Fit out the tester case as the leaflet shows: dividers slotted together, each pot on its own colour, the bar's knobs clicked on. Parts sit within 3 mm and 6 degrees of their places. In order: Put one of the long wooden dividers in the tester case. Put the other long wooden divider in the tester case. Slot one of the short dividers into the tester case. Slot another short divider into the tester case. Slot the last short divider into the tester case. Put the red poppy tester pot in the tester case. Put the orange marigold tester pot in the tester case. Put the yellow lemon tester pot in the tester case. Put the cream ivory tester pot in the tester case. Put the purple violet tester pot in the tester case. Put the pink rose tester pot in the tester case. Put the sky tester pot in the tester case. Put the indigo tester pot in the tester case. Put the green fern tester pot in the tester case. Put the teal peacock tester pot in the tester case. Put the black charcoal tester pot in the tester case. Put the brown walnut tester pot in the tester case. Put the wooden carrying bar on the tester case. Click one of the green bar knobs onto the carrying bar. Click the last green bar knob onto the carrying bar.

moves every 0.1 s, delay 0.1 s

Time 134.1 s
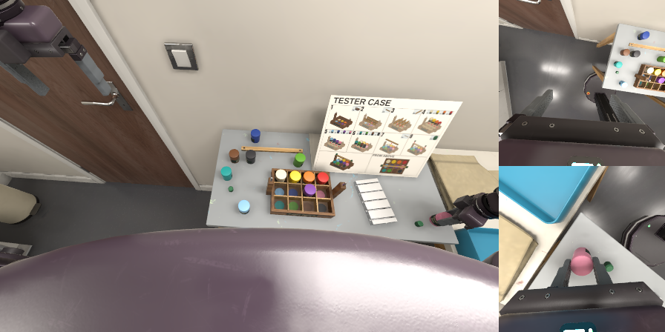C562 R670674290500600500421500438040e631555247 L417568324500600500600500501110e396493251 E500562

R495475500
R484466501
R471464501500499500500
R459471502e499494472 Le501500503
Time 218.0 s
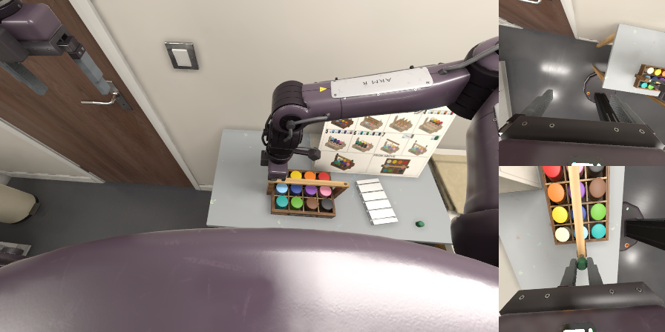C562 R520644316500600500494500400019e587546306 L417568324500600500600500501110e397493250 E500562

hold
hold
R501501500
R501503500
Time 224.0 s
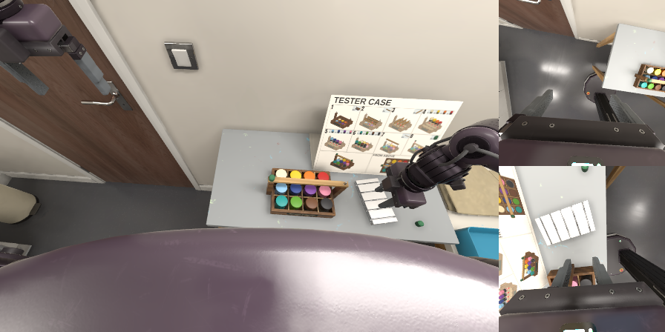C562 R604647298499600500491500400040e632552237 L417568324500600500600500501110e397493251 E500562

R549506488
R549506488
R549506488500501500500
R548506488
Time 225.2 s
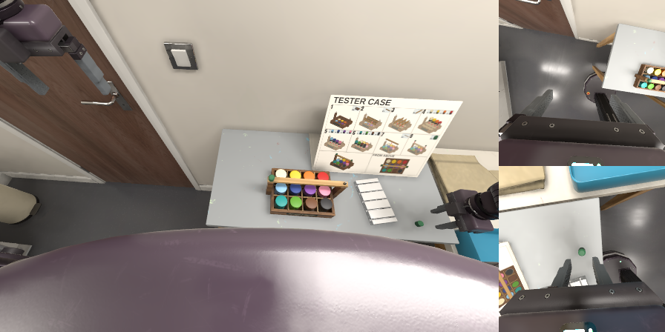C562 R653665287500600500489500401040e631552229 L417568325500600500600500501110e396493251 E500562

hold
hold
hold
hold
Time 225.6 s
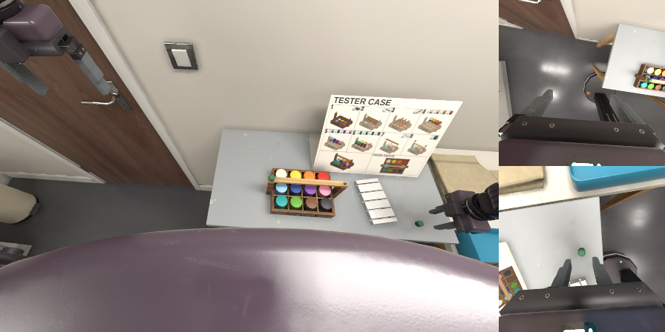C562 R653665287500600500488500401040e632552230 L417568324500600500600500501110e397493251 E500562

hold
hold
R498499499
R497498499
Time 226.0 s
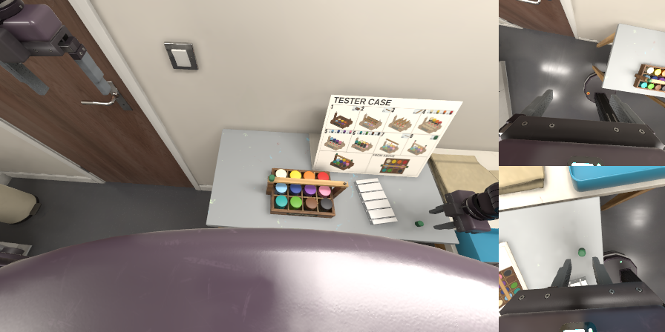C562 R653666287500600500488500401040e632552230 L417568325500600500600500501110e397493251 E500562

R497498499
hold
hold
R499501499
R499510499
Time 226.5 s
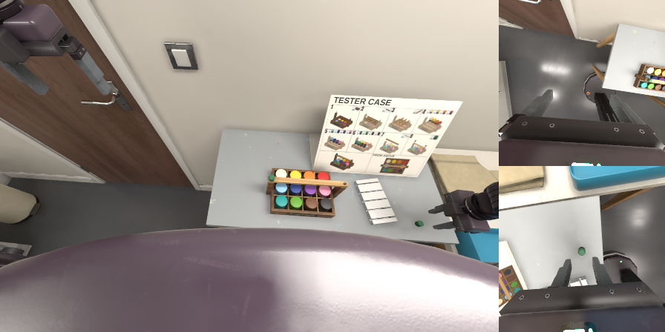C562 R653665287500600500488500401040e632552230 L417568325500600500600500501110e397493251 E500562

R500520499
R500527499
R499529499500501500500
R499524499
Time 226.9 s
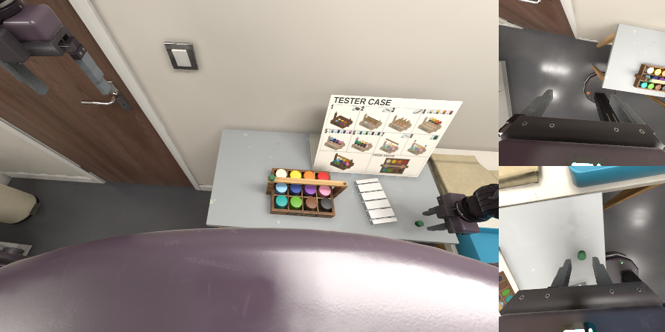C562 R653674287500600500488500401040e632552237 L417568325500600500600500501110e397493251 E500562

R499517499e499505517
R499509499e499504508
Re500502503
hold
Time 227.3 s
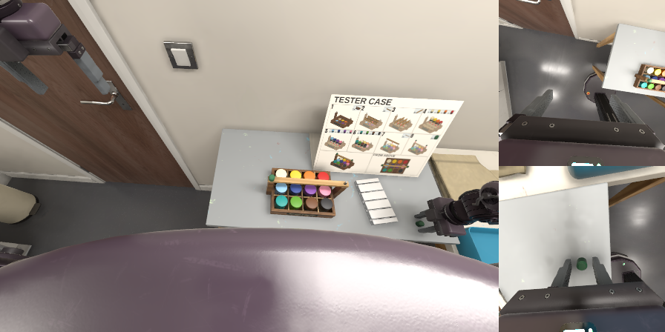C562 R653682287500600499487499401040e632553244 L417567324500600500600500501110e397492251 E500562

hold
R499499499500499500460
hold
hold
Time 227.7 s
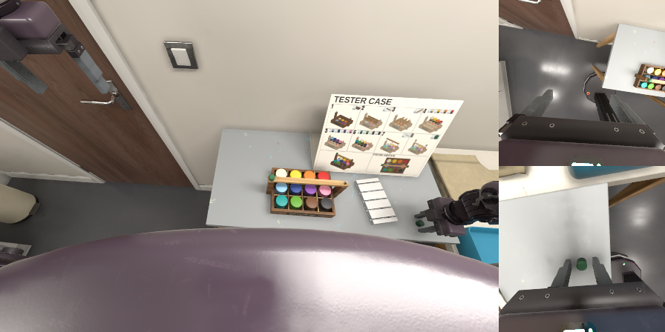C562 R653682287500600500488500401040e632553244 L417567324500600500600500501110e397492251 E500562

hold
hold
hold
R498497499
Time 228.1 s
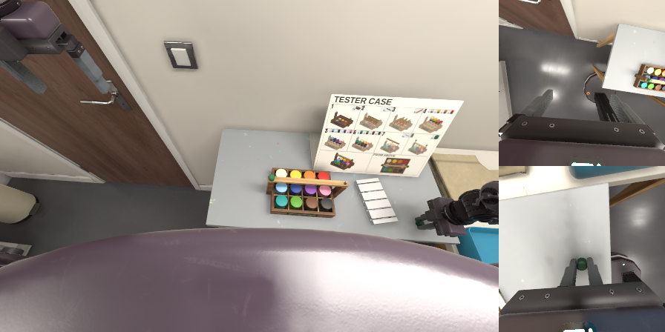C562 R653682287500600500488500401019e632553244 L417567324500600500600500501110e397492251 E500562

R498488499
R496478500
R488468503
R479463506e500495477
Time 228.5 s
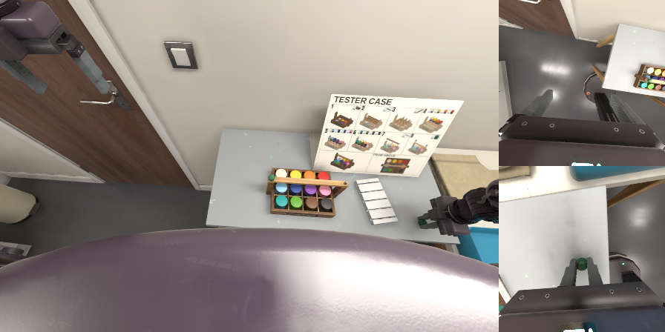C562 R652677287500600500488500401019e632552239 L417567324500600500600500501110e397492251 E500562

R468468510e500495486
R459476513500499500500
R455480515
R455481516500499500500
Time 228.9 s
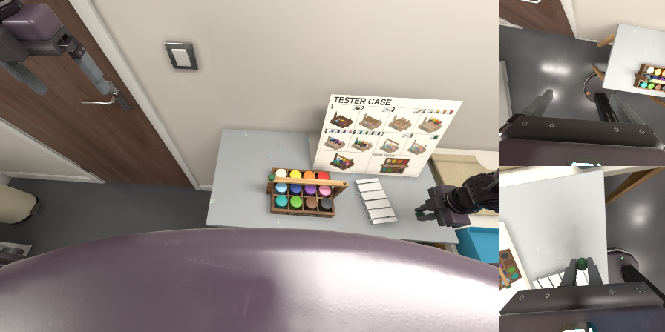C562 R639664292500600500489500401019e632551231 L417567325500600500600500501110e397493252 E500562

R455481515
R455481514500499501500
R456481514499498501500
R456481514
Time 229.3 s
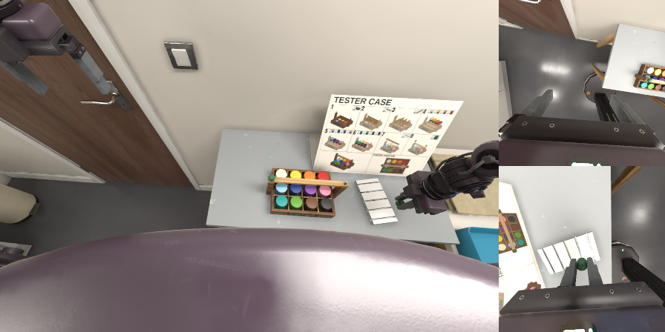C562 R620655298500600500490500400019e632551234 L417567324500600500600500501110e397493251 E500562

R455481515500499500500
R455481515
R456481514500499500500
R456481514500498500500
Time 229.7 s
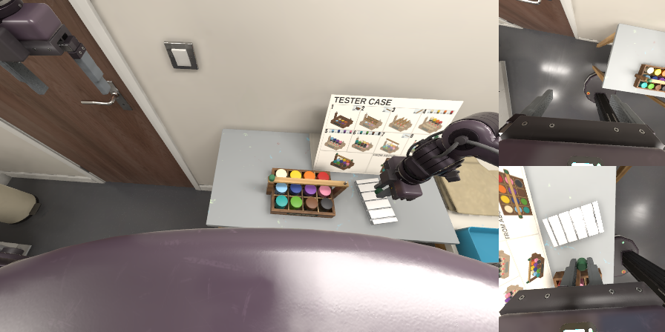C562 R600647305500600500492500400019e632551245 L417567324500600500600500501110e397493251 E500562

R457484514
R462489512e491495537 Le501501502
R476499507e492496526
R491509502
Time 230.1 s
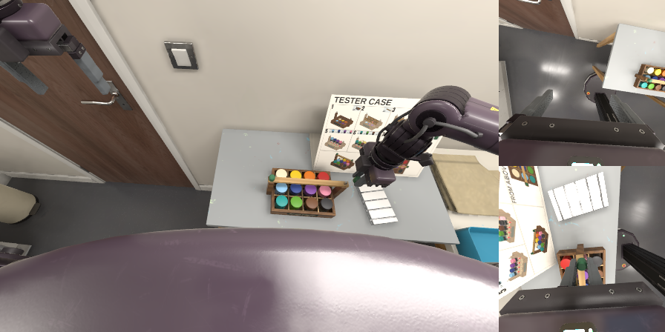C562 R582640312500600500494500400019e629549260 L417567324500600500600500501110e397493251 E500562

R498510499
hold
R501501499
hold
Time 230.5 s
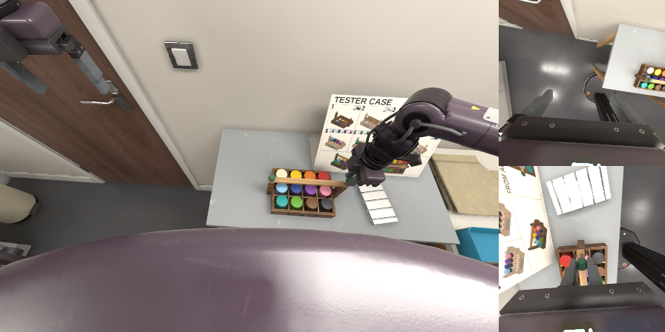C562 R579643312500600500494500400019e628549263 L417567324500600500600500501110e397493251 E500562

hold
hold
hold
hold
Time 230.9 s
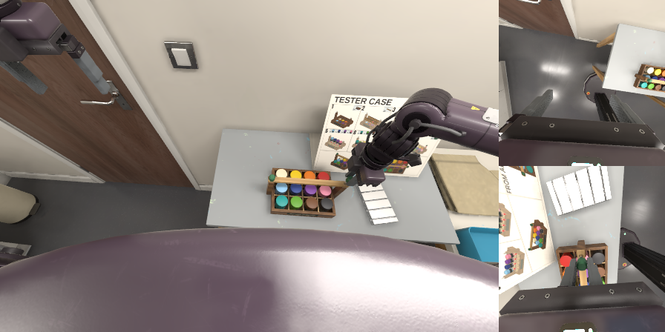C562 R579644312500600500494500400019e628549263 L417567324500600500600500501110e397493251 E500562

R500499498
R501500498
hold
hold
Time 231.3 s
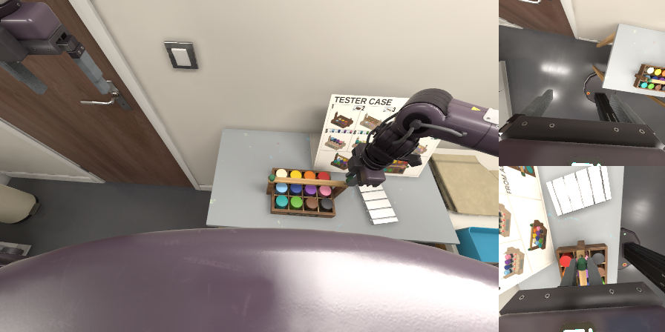C562 R580644312500600500494500400019e628549263 L417567324500600500600500501110e397493251 E500562

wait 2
R500500500
R500502501
R500504500
R499505499
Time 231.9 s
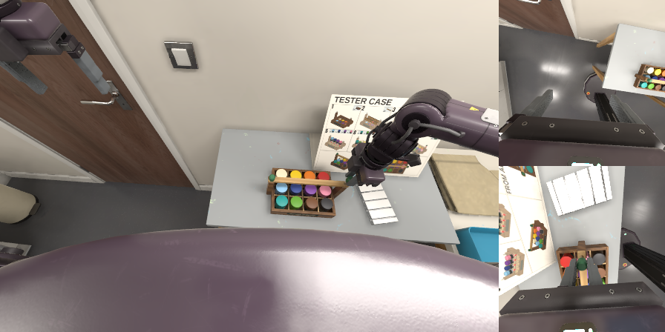C562 R580645313500600500494500400019e628549264 L417567324500600500600500501110e397493251 E500562

R499505499
R500505498
R500505498
R500505499
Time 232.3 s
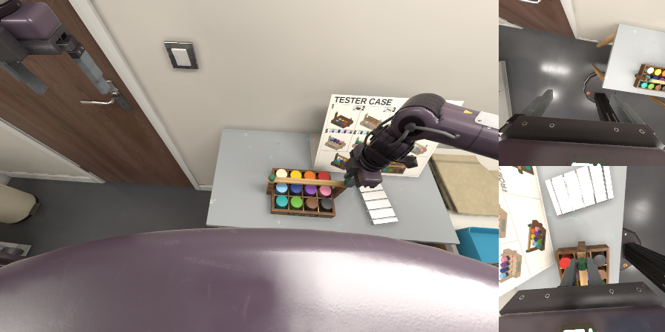C562 R580647313500600500494500400019e628550264 L417567324500600500600500501110e397493251 E500562

R500505499
R500505499
R500505499
R499504499
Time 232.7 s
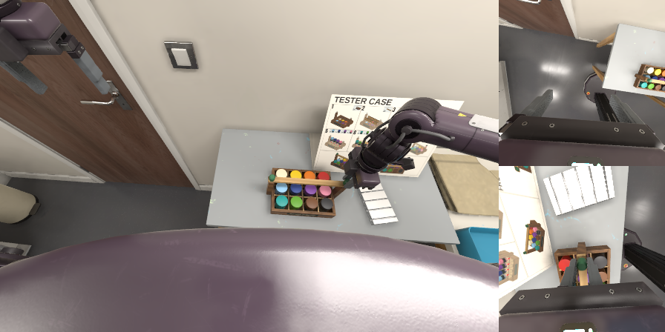C562 R580650313500600500494500400019e627551265 L417567324500600500600500501110e397493251 E500562

R499504499
R500506499
R500509499
R500510499500500501500
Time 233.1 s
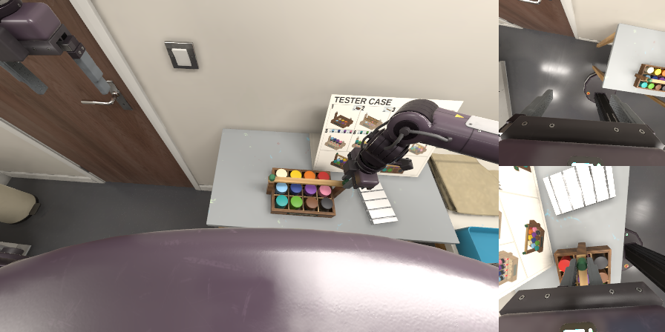C562 R580651313500600500494500400019e627551266 L417567324500600500600500501110e397493251 E500562

hold
R500506499
R500503499
R500501499
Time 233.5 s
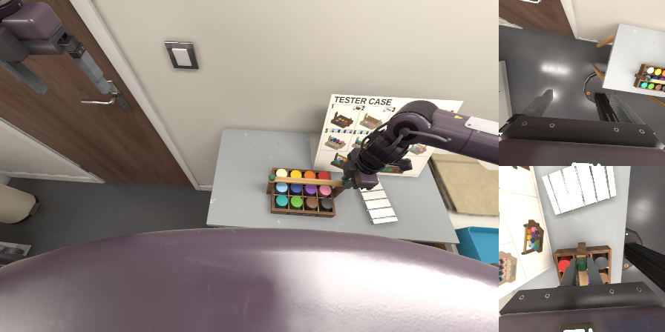C562 R580651313500600500494500400019e627551266 L417567325500600500600500501110e397493252 E500562

R500498499
R500496499
R500495499
R500494499
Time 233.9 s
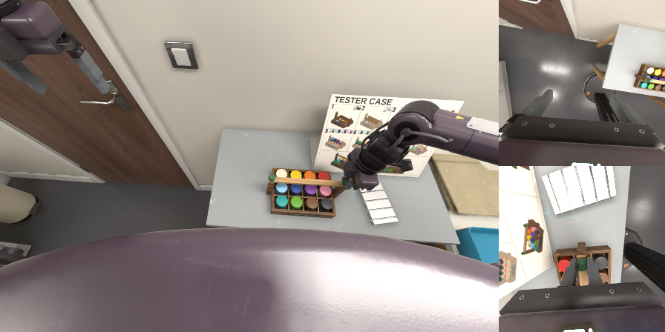C562 R579651312499600500494500400019e627551265 L417567324500600500600500501110e397492251 E500562

hold
hold
hold
hold
R500499499
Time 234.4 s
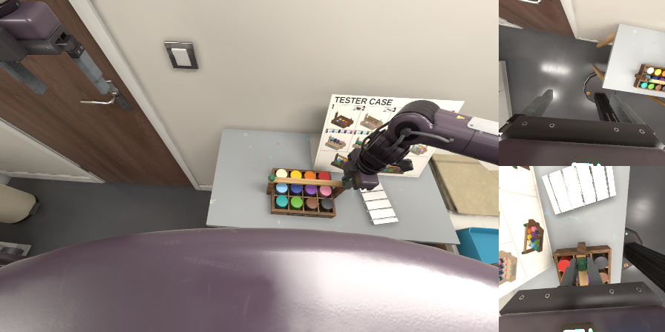C562 R579651312499600500494500400019e627551264 L417567324500600500600500501110e397493250 E500562

hold
hold
hold
R499499499
hold
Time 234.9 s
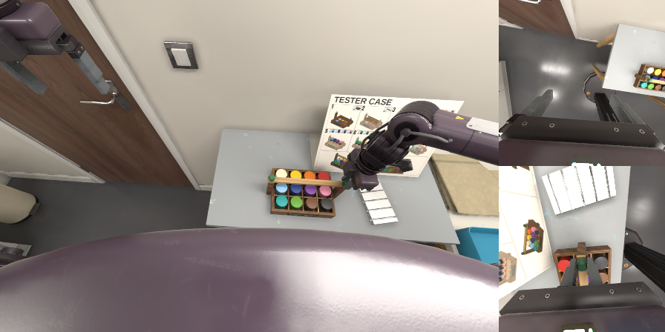C562 R579651312499600500494500400019e627551265 L417567324500600500600500501110e397493250 E500562

hold
hold
R499499499500500500521
hold
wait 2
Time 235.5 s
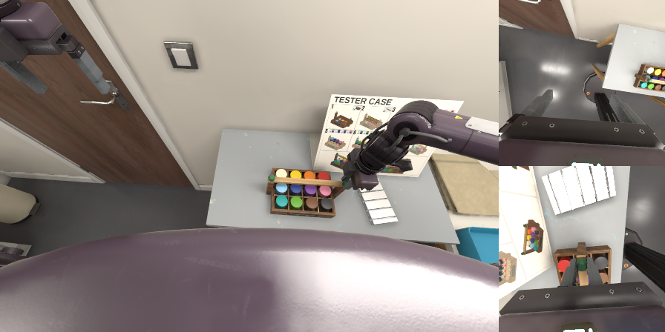C562 R579651313499600500494500400019e627551265 L417567324500600500600500501110e397493251 E500562

hold
hold
R500498498
R501487498
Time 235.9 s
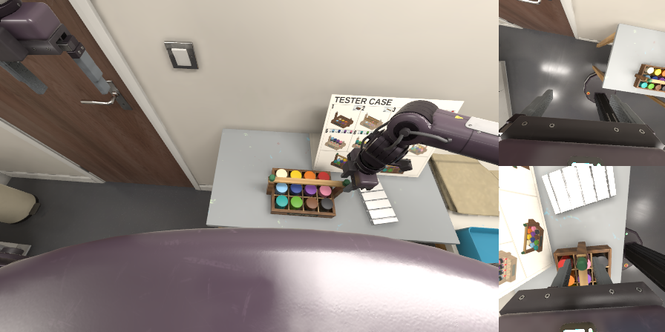C562 R579651313499600500494500400040e627551265 L417567324500600500600500501110e397493251 E500562

R501474498
R499462495
R497456490
R497464486
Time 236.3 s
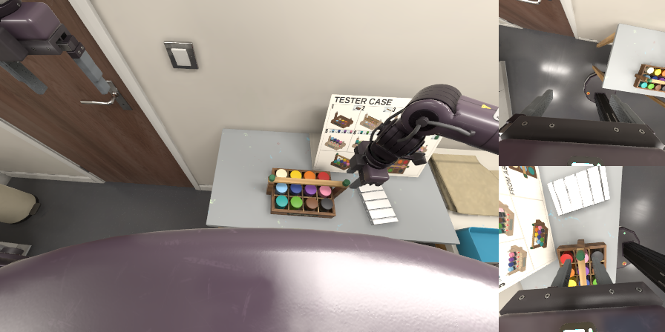C562 R579638311499600500494500400040e628549261 L417567324500600500600500501110e397493251 E500562

R497477485500500499500
R496483485e501493494
R496483486e500487494
R496484486e501485494
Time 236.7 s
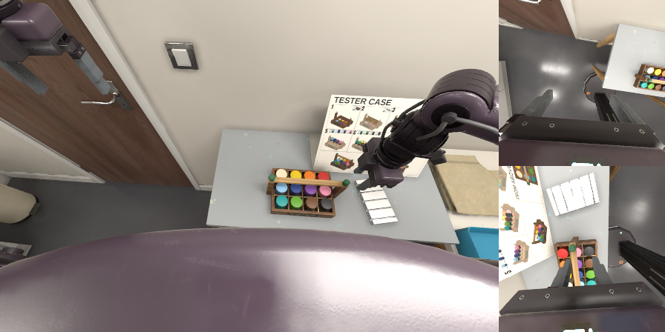C562 R578628305500600501494501400040e630547256 L417568324500600500600500501110e397493251 E500562

R496485485e500484493
R498490488e500489495
hold
R500498498
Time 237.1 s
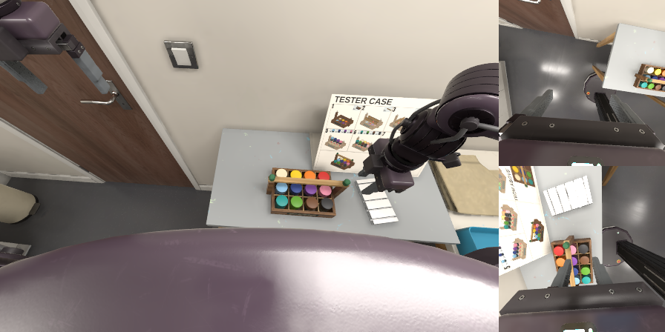C562 R577622300500600501494501400040e631542253 L417567324500600500600500501110e397493251 E500562

hold
hold
hold
hold
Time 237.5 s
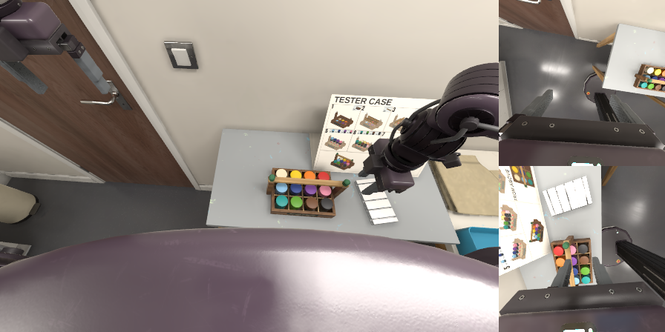C562 R577622300500600500494500400040e630541253 L417567324500600500600500501110e397493251 E500562

hold
hold
hold
hold
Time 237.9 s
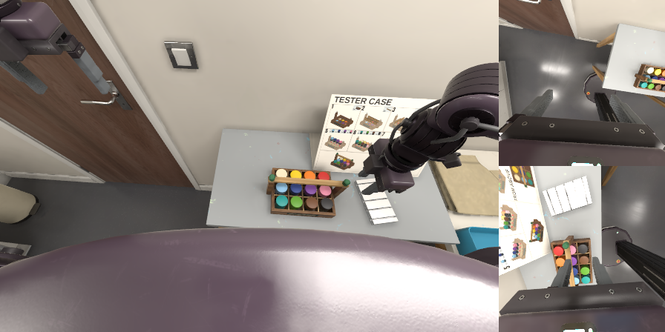C562 R577622301500600500494500400040e631541253 L417567324500600500600500501110e397493251 E500562

hold
hold
hold
hold
